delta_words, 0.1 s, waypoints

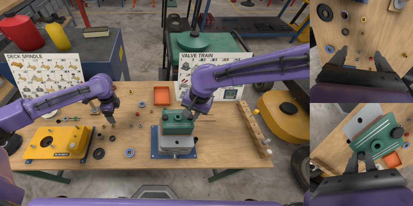R 146 477 288, 0 100 0, -90 0 43, 24. L -206 583 366, 0 100 0, -1 0 100, 80. Base. Camera 715, 0 80 60, 100 0 0

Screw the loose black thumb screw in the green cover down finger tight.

R left 1 down 1 away 1 ccw 1 open 10 L down 1 tipaway 0 B500500500
